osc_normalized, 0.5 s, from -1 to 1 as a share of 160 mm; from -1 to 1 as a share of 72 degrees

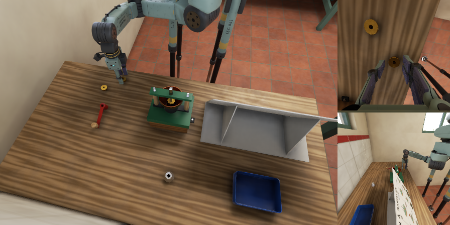R 427 -331 35, 0 0 -100, -99 -16 0, 45. Base. Camera 932 11 725, -45 -11 -89, -19 98 -2

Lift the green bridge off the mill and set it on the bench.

[0.175, 0.310, 0.585, 0.001, 0.000, -0.044, 0.25, 0.000, 0.000, 0.000]
